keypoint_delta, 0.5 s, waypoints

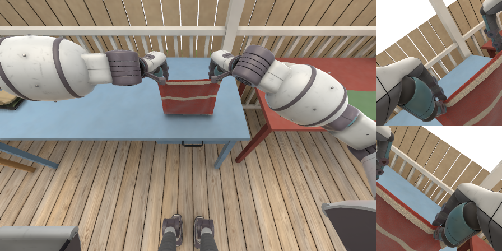R 111 414 509, -8 95 31, -21 -32 92, 0, tips 18 45 153, 30 64 155, 7 65 156. L -110 416 506, 8 95 31, -22 32 -92, 0, tips 22 -44 154, 31 -64 155, 6 -60 155. Base. Head 0 58. Camera 1504, 0 85 53, 100 0 0

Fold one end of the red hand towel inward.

R497565449508506467506511468t507537483i499474487m500486492 L503565448492505467493511468t504462483i497525488m501512493 B501500500 E500500
